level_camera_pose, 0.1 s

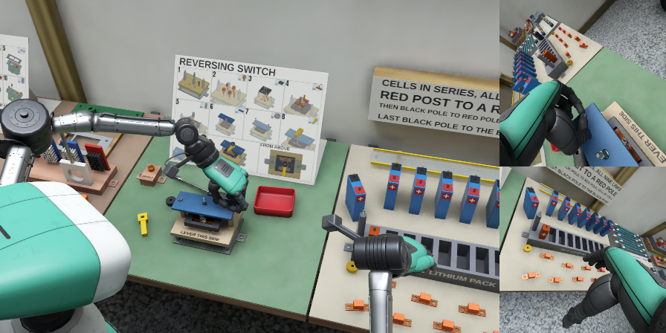R 217 857 585, 0 100 0, 68 0 73, 96, tips 15 -12 123, 21 106 124, 4 106 125, -13 107 122, -28 104 102. L -96 978 877, -1 100 0, -89 -1 45, 0, tips 17 -35 106, 19 -56 108, 6 -45 63, -10 -42 57, -22 -42 52. Base. Camera 1926, -4 69 72, 100 5 0
R554714396500600500568500573096t500500500i500500500m500500500r500500500l500500500 L476744469499600500411499545000t500500500i500500500m500500500r500500500l500500500 B500500500

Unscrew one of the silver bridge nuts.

R555714396 L476745469500600499400500509000t501495497i501507497l501501501
